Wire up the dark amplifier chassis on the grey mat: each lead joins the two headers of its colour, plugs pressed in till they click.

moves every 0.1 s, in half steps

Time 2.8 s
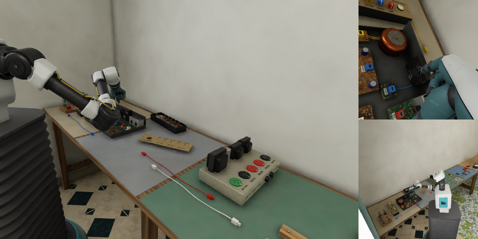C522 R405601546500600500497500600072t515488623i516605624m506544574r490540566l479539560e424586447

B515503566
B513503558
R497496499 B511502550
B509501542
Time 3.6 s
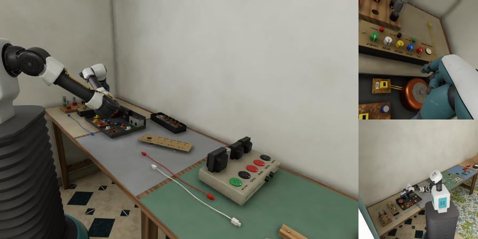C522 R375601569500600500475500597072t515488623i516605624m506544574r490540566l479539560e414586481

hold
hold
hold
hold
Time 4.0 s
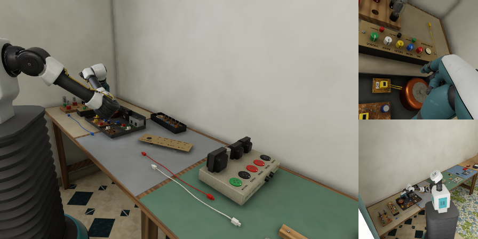C522 R375601569500600500475500597072t515488623i516605624m506544574r490540566l479539560e414586481

R516500516501510497500t500505501i500495501
R536504535501522496500t500512501i500489501
R562510558502536493500t500513501i500487501
R577514570501544489500t500513500i500487500
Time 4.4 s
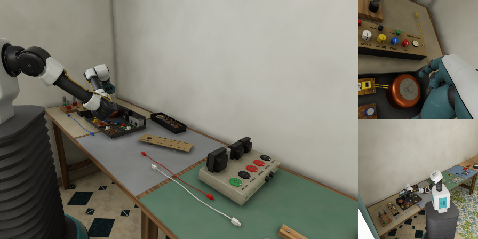C522 R384602577503600500491500600053t515500624i516593625m506544574r490540566l479539560e410589484

R586516578500550487500t500512500i500487500
R586516580498552488500t500513500i500487500
R588516579498552488500t500513500i500487500
R588514579498550488500t500511500i500488500
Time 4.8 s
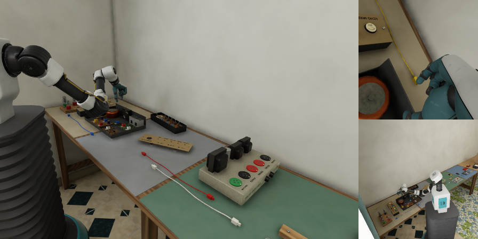C522 R401606593509600496526501597030t515515624i516577625m506544574r490540566l479539560e395591496

R583512574498546488500t500509500i500495500
R579512569499544490500t500507500i500496500
R568512560499540490500t500502500i499497500
R558514551499534490500t500503500
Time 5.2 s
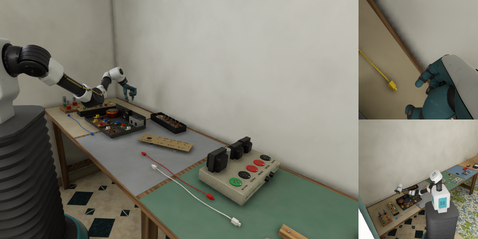C522 R414609605513599491549501587020t515523624i516572625m506544574r490540566l479539560e384584512

R548514544499528492500t500503499i500496499r500500499l500500499
R538522532500522494500t500500499i500499500
R523532520499514496500t500505499i500495499m500500499
R511532507t501509498i501490498m500500497r500500497l500500498
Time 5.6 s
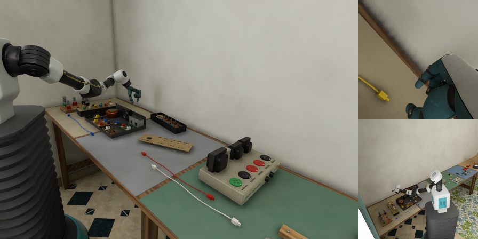C522 R422616612514598487562501578015t515526623i515568625m506544573r490540565l479539559e378573521

R504514501501502497500t501513498i502487497m500500497l501500497
Rt500499501i500500501m500500501r500500501l500500501
Rt499492502i499509502r500500502l500500502
Rl500500502
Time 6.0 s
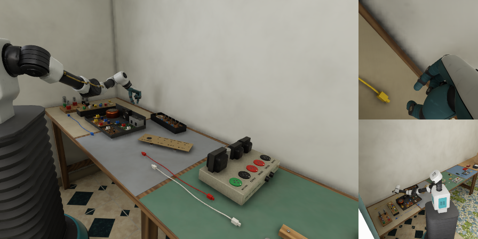C522 R423617613515598488563500578013t515527624i516566625m506543573r490540565l479539559e378573522

Rm500500501
Rr500500501
hold
R496492493
hold
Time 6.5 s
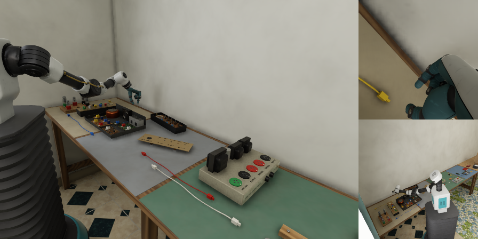C522 R422617612515598488563500578017t515524624i516570625m506543574r490540566l479539559e378573522

hold
hold
R499508496507504510500t500502500
R497524499517506520500t500506499i500495499m500500499r500501499l500500499
R497544497526510529500t500501500i499500500m500500501r500501500l500500501
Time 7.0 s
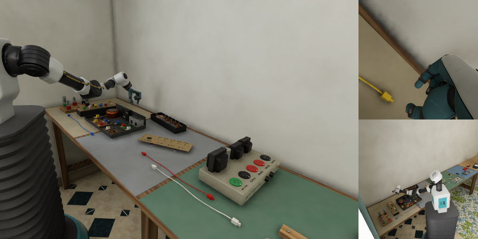C522 R422619613509599492564500577015t515526624i516569625m506543574r490540566l479539559e379575520

R497554497532512536500t500499500i499500500
R495560497535512537500m500500501l500500501
R496558499532510534500
R494544500521506521500r500499500
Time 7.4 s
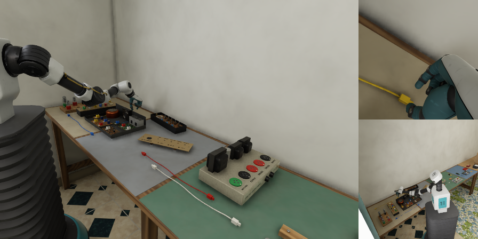C522 R421631614486598513570500572016t515525624i515569625m506543575r490541566l478539560e386583512

R496530499512504511500
R496514499
hold
hold
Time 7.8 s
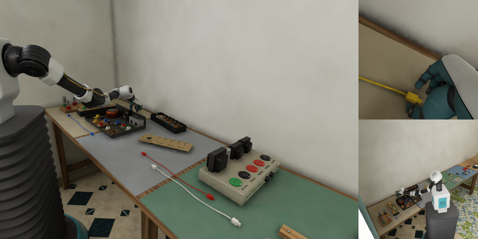C522 R420636614481596519571500570016t515525624i515569625m506543575r490540566l478539560e386584511

hold
R497500497t500504500i500496500
R492506496
Rt500504500i500496500
R495500497t500504500i500496500
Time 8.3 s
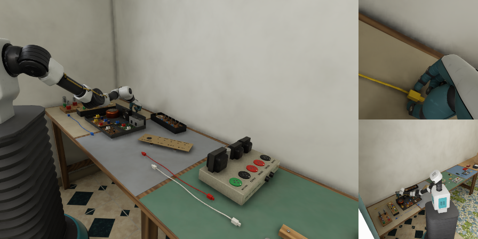C522 R419637614481596518571500570011t515529624i515565625m506543575r490540566l478539560e385584511

Ri500496500
Rt500503500i501496500
Rt500504500i501495500
Ri501496500
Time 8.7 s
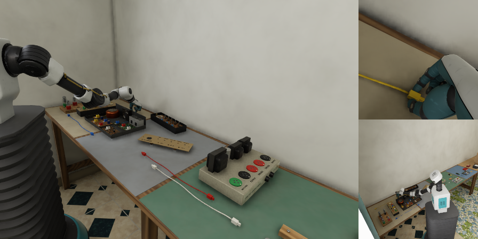C522 R419637614481596519571500570003t515533624i516560625m506543575r490540566l478539560e385584511

Rt500504500i500496500
Rt500499500i500498500
Rt500505498i500495498m500500499r500500499l501500499
Rt501510497i502490496m500500497r500500497l501500497
Rt501514495i502487495
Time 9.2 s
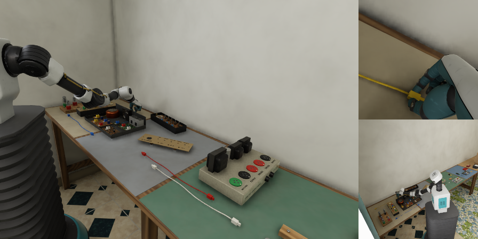C522 R419637614481596519571500570001t515535624i516557625m506543574r490540565l479539559e385584511

Rm500500497r500500497l501500497
Rm500500497r500500497l501500497
Rm500500497r500500497
Rm500500497r500500497l500500498
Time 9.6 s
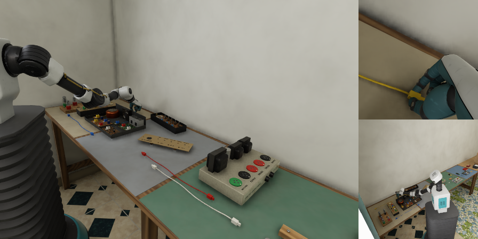C522 R419637614481596519571500570000t515536623i516557625m506544570r490540561l479539555e385584511

R499492496t502512496m500500497r500500497l500500498
R499470496
R499442496m500500497r500501498l500501498
R501408497506500505500
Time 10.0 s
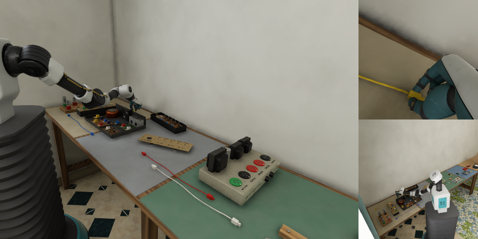C522 R419632614481596519571500570000t515536624i516557625m506544567r491540558l479539553e387584510

R501386496509500510500m500500497
R503374495515500514500r499501499l500501499
R503372495518500517500
R503376495519498519500m500501498l500501499
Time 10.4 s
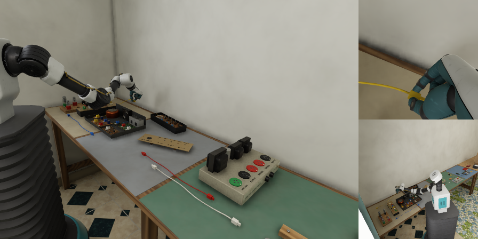C522 R420610614473592527571500570000t515536624i516557625m507544564r490541557l478541552e396582506

R501376497519498519500r500501499l500501499
R501374497519500519500
R501376497518500517500
R501390497512500513500r500502499
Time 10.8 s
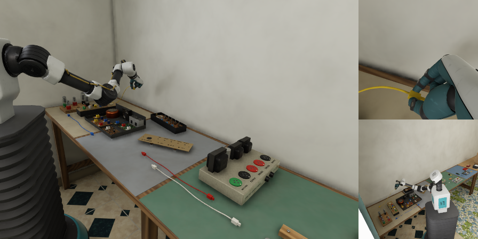C522 R420589615463585537571500570001t515536624i516557625m507545562r490542556l478542551e406575504

R499410498509500508500
R499420498
R499424496503500503500
R499420496
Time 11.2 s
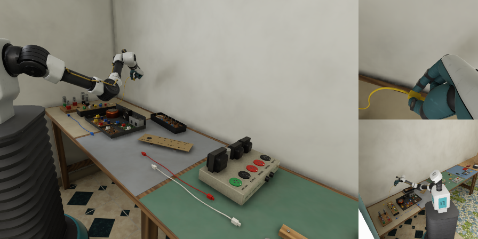C522 R420570615459581542571500570001t515536624i516557625m507545562r490543556l478542551e408569507

R499420496503500503500
R497408499
R499394498
R497378497
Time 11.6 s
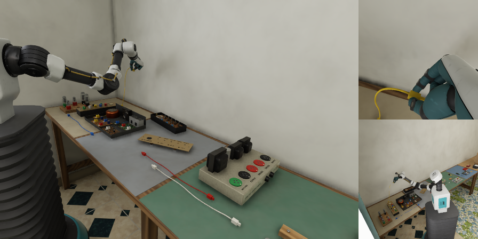C522 R420552615458580543571500570001t515536624i516557625m507545562r490543556l478542551e405562513

R497374497
R497372497
R497374497
R497378497
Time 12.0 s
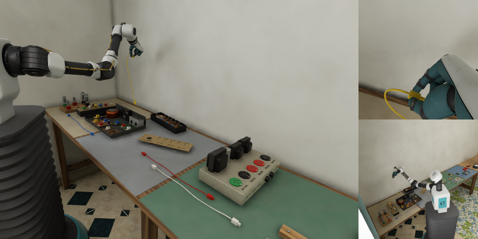C522 R420529615458580542571500570001t515536624i516557625m507545562r490543556l478542551e396546524

R497382497
R496398495
R496416495
R499448496
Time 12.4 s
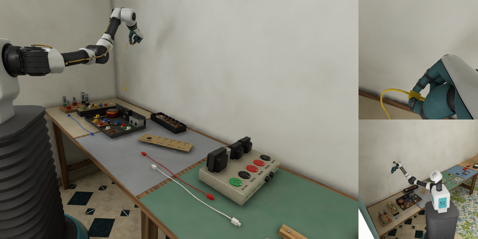C522 R420509615457580542571501570001t515536624i516557625m507545562r490543556l478542551e388525529

hold
hold
R497498497
hold
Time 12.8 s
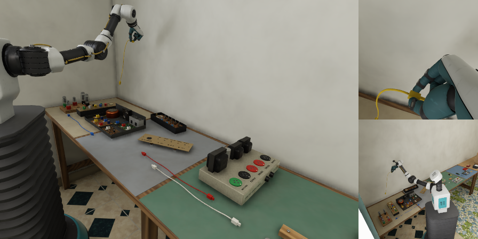C522 R420507615458580542571500570001t515536624i516557625m507545562r490543556l478542551e387522529

hold
hold
hold
hold
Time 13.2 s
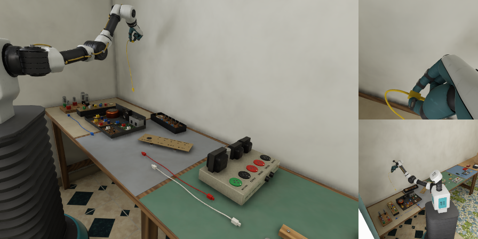C522 R420506615458580543571500570001t515536624i516557625m507545562r490543556l478542551e387522529

B497501500
B488502500
B476504501
B462506501
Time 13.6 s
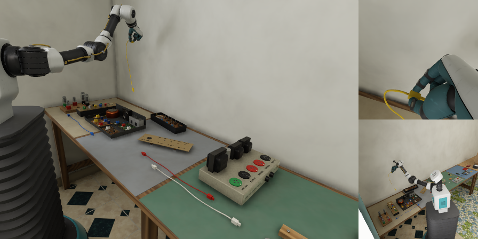C522 R419507612458580542571501570001t515536624i516557625m507545562r490543556l478542551e388522524

B451508501
B442509501
B438509501
B436510501
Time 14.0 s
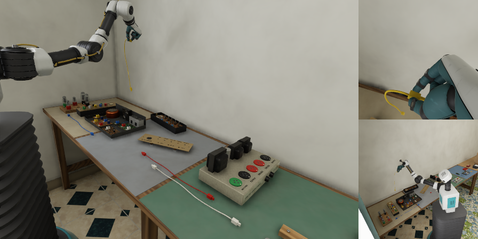C522 R422506587458580543571500570001t515536624i516557625m507545562r490543556l478542551e390523501

B437510502
B439510502
B445509501
B453507500
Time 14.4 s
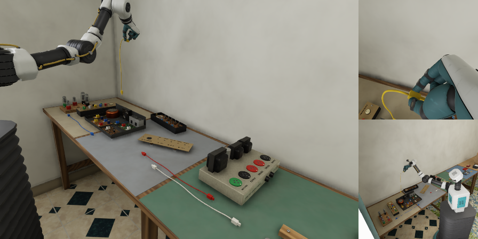C522 R423506563457580542571500571001t515536624i516557625m507545562r490543556l478542551e391522476

B465505501
B478503501
hold
hold
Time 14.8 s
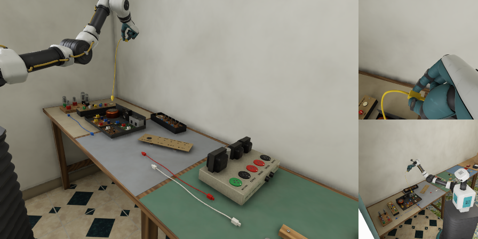C522 R425506551457580542571500571001t515536624i516557625m507545562r490543556l478542551e393522466

hold
hold
hold
hold
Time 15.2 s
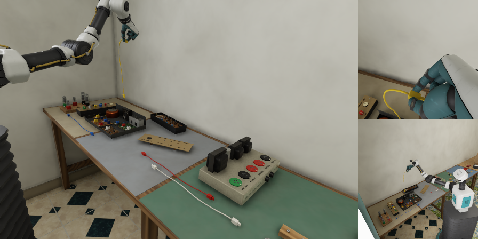C522 R424507554457580542570500571001t515536624i516557625m507545562r490543556l478542551e393522466

hold
hold
hold
hold
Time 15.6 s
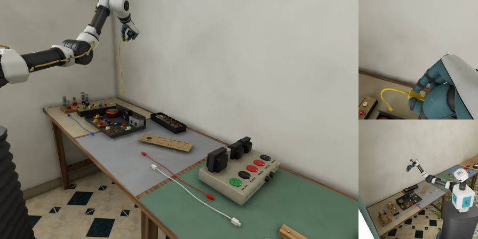C522 R424507553457580542571500571001t515536624i516557625m507545562r490543556l478542551e393522466

hold
hold
hold
hold
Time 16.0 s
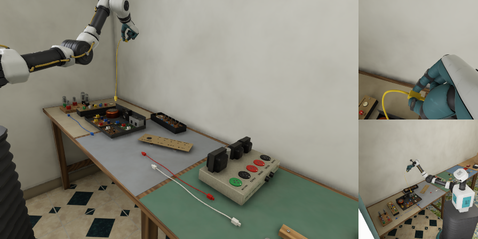C522 R424506553457580542571500571001t515536624i516557625m507545562r490543556l478542551e393522466

hold
hold
hold
hold
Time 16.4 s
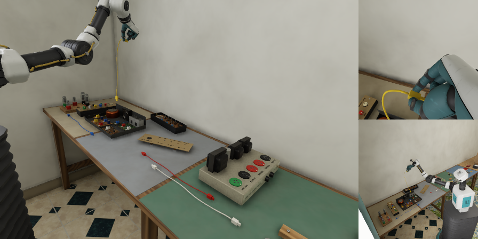C522 R424507553457580542571500571001t515536624i516557625m507545562r490543556l478542551e393522466

hold
hold
hold
hold
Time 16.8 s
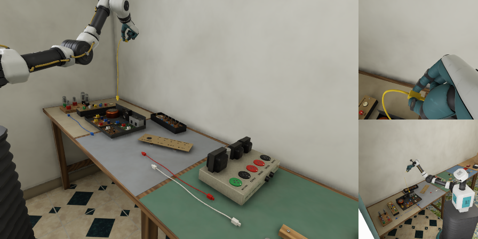C522 R424506553457580542571500571001t515536624i516557625m507545562r490543556l478542551e393522466

hold
hold
hold
hold
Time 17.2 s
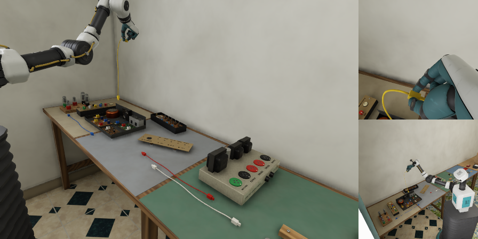C522 R424506553457580542571500571001t515536624i516557625m507545562r490543556l478542551e393522466

hold
hold
R472504498
R444512501
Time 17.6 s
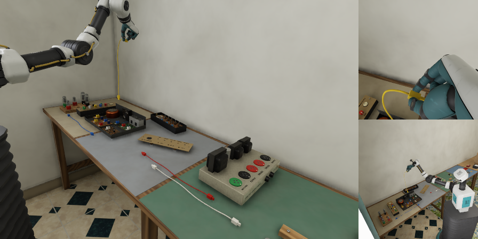C522 R423507553457580542571500571001t515536624i516557625m507545562r490543556l478542551e392523466

R409522506
R392524509
R379528509
R379528509
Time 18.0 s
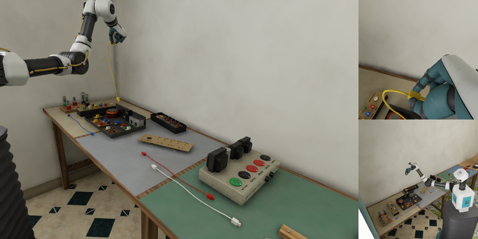C522 R404512555458580542571500571001t515536624i516557625m507545562r490543556l478542551e384535469

R380530507
R381530509
R379530509
R379528509500500500500
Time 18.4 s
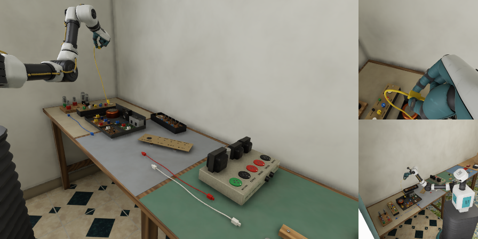C522 R380519557458580543571500571001t515536624i516557625m507545562r490543556l478542551e370544471

R379530509
R379530509
R381530509
R381528509
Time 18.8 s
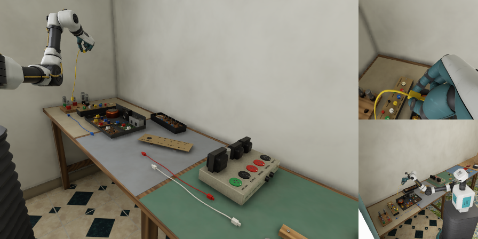C522 R357525559458580542571500571001t515536624i516557625m507545562r490543556l478542551e354549470

R383528510
R385528509
R389528508
R393528507
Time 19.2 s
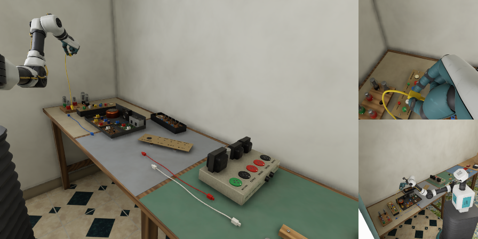C522 R335532561458580542571500571001t515536624i516557625m507545562r490543556l478542551e339551466

R403538504
R418548499
R458570486
R498588475503500501500
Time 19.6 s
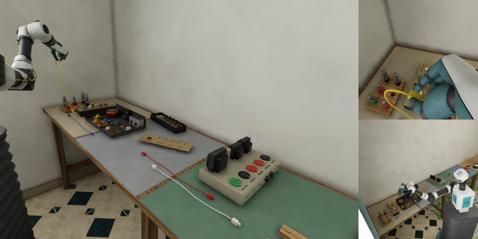C522 R319542561458580542571500571001t515536624i516557625m507545562r490543556l478542551e330555462

R526600469
R533596464500500500500
R540588456497500497500
R548574445494500494500
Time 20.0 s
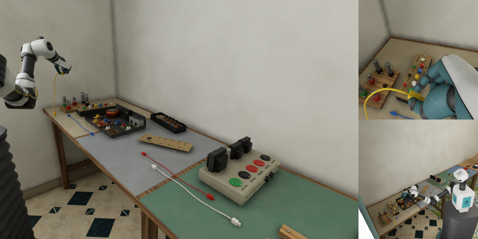C522 R325561554458580543571500571001t515536624i516557625m507545562r490543556l478542551e333574454

R556566438493500492500
R559560435491500492500
R561558434491500492500
R560558432491500490500
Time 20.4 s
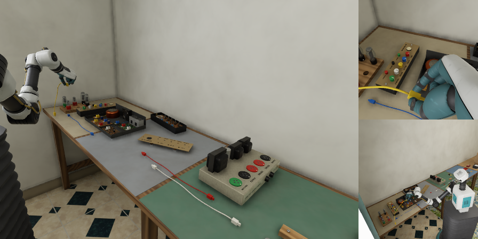C522 R336573544461584539571500571001t515536624i516557625m507545562r490543556l478542551e339588446

R560558432491500490500
R560558432491500490500
R561558434491500492500
R561560434491500492500
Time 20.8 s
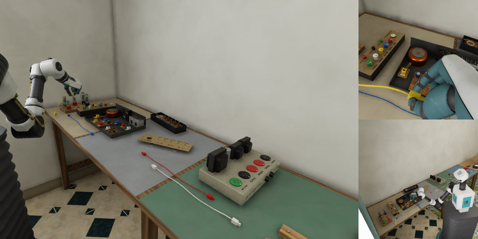C522 R350586529467588534571499571001t515536624i516557625m507545562r490543556l478542551e349599437

R561560434491500490500
R559558435491500490500
R560558432491500490500
R560558432491500492500
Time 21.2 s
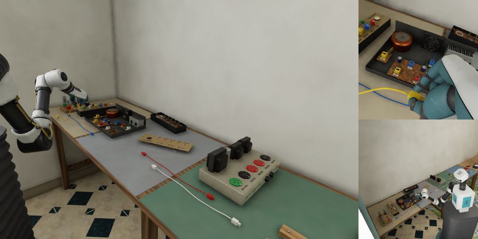C522 R363599517473592528571499571001t515536624i516557625m507545562r490543556l478542551e363608425

R560560432491500492500
R561560434491500492500
R561558434491500490500
R560558437491500490500
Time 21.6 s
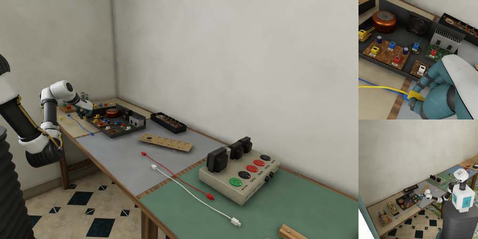C522 R376611504478595523571499571001t515536624i516557625m507545562r490543556l478542551e382611409

R551560444491500492500
R542564453494500495500
R528568468
R515568481
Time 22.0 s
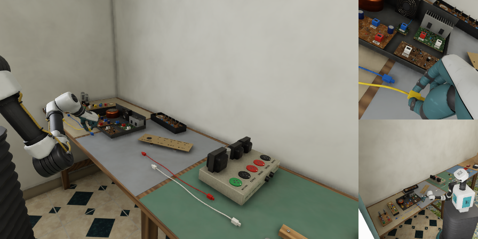C522 R385624494481596519571500571001t515536624i516557625m507545562r490543556l478542551e397608395

R506560492
R503550495
R499536498
R497524499
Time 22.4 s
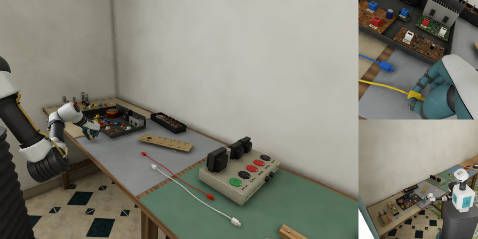C522 R386635493481596519571500571001t515536624i516557625m507545562r490543556l478542551e396609390

R498510501
hold
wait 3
R498498501
R499498503
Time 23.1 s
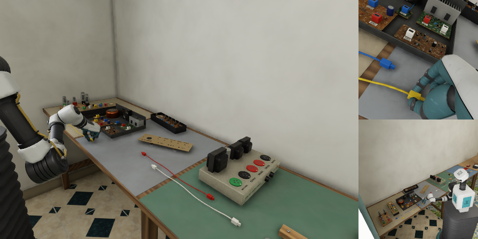C522 R386637493481596519571500571001t515536624i516557625m507545562r490543556l478542551e395609390

hold
hold
hold
Rt500506499i501493498
Rt500501500i500499500
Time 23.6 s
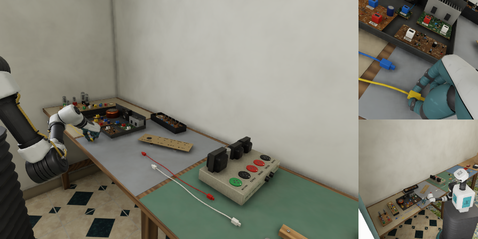C522 R386637494481596519571500571001t515535624i516558625m507545562r490543556l478542551e395609390

Rt500498500i500502500
Rt500496500i499504500
Rt500491500i499510500m500500502r500499502l500499501
Rt500491500i499510500m500499507r500496504l501497503
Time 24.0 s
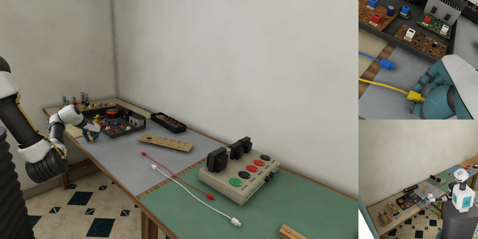C522 R386637494481596519571500571008t515531624i515562625m507545563r490543556l478542551e395609390

Rm500499505r500499505l500499504
Rm500499507r500499503l500499503
Rm500500505r500500506l500500506
Rm500500505
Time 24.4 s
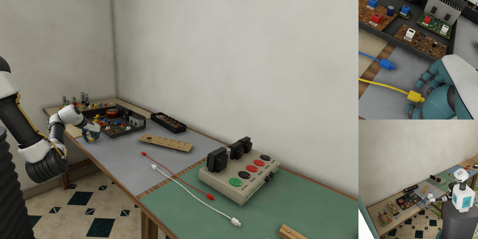C522 R386637494481596519571500571017t515524624i515570625m507543571r490541561l478540556e395609390

Rr500500504
Rr500500502
Rm499500501
hold
R499488498m500500501
R501470496
